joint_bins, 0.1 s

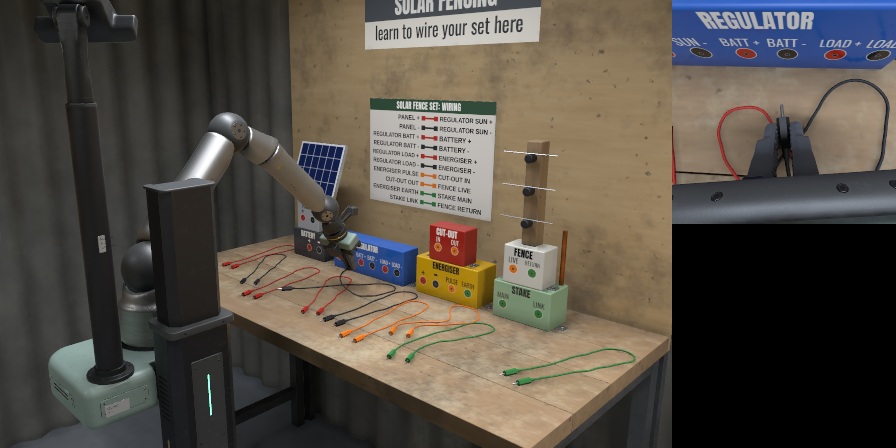R joints 75 40 -18 98 46 18 -44, 75 -655 65, 7 -51 -86, -99 -12 -1, 12. Torso joints 485. Base. Camera -1193 587 630, 71 -66 -24, -68 -73 -1

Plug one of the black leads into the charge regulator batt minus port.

125 133 123 122 127 129 136 0 128 128 128 128
